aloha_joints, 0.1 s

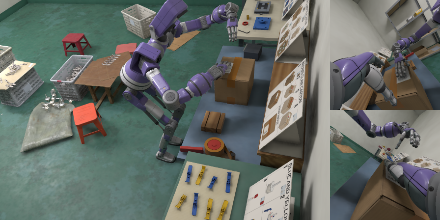R joints 96 45 -59 103 108 -58 -40, 498 -30 166, 3 34 -94, 8 93 35, 28, tips 55 104 74, 27 142 99, 4 151 105, -18 143 100. L joints 97 56 -34 96 120 -74 -38, 517 168 318, 12 -46 -88, -23 85 -47, 96, tips 15 12 123, 21 -106 124, 4 -106 125, -12 -107 122. Torso joints 337. Base. Camera 856 -1526 1326, -35 65 -67, 93 35 -14
[1.692, 0.976, -0.589, 1.680, 2.093, -1.293, -0.658, 1.00, 0.015, 0.012, 0.123, 0.021, -0.106, 0.124, 0.004, -0.106, 0.125, -0.012, -0.107, 0.122, 1.672, 0.788, -1.028, 1.805, 1.883, -1.007, -0.690, 0.29, 0.055, 0.104, 0.074, 0.027, 0.142, 0.099, 0.004, 0.151, 0.105, -0.018, 0.143, 0.100, 0.337, 0.000, 0.000, 0.000]

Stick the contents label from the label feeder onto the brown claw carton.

[1.691, 0.976, -0.590, 1.681, 2.092, -1.292, -0.658, 1.00, 0.015, 0.012, 0.123, 0.021, -0.106, 0.125, 0.004, -0.106, 0.125, -0.012, -0.107, 0.122, 1.690, 0.764, -1.066, 1.807, 1.857, -0.977, -0.665, 0.30, 0.055, 0.104, 0.075, 0.027, 0.143, 0.097, 0.004, 0.153, 0.102, -0.017, 0.144, 0.098, 0.337, 0.000, 0.000, 0.000]
